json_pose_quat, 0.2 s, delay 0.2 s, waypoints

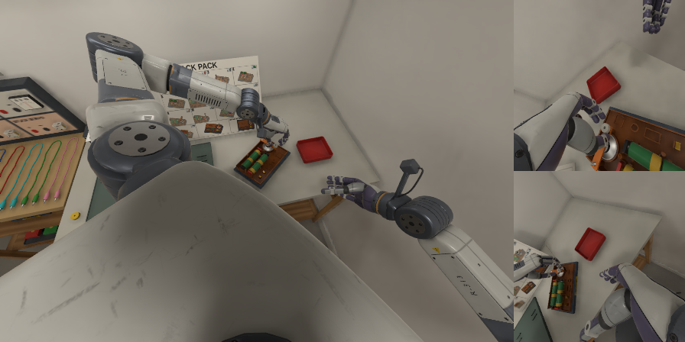R 412 63 146, -43 80 -41, 79 12 -61, 96, tips 15 -12 123, 21 106 124, 4 106 125, -13 107 122, -28 104 102. L 454 324 80, 0 0 -100, -87 49 0, 26, tips 15 -26 124, 24 -67 125, 6 -68 125, -10 -41 66, -22 -40 59. Base. Head 47 60. Camera 95 49 632, 33 36 -87, 74 -68 0
{"right": {"position": [0.412, 0.063, 0.146], "rotation": [0.536, -0.657, -0.522, -0.095], "gripper": 0.096, "thumb": [0.015, -0.012, 0.123], "index": [0.021, 0.106, 0.124], "middle": [0.004, 0.106, 0.125], "ring": [-0.013, 0.107, 0.122], "little": [-0.028, 0.104, 0.102]}, "left": {"position": [0.454, 0.324, 0.080], "rotation": [0.001, 0.505, -0.863, 0.000], "gripper": 0.026, "thumb": [0.015, -0.026, 0.124], "index": [0.024, -0.067, 0.125], "middle": [0.006, -0.068, 0.125], "ring": [-0.010, -0.041, 0.066], "little": [-0.022, -0.040, 0.059]}, "base": [0.000, 0.000, 0.000], "head": [0.826, 1.055]}

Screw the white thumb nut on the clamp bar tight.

{"right": {"rotation": [0.536, -0.658, -0.520, -0.096]}, "left": {"position": [0.454, 0.324, 0.070], "index": [0.023, -0.067, 0.125], "middle": [0.006, -0.067, 0.125], "little": [-0.022, -0.039, 0.059]}}
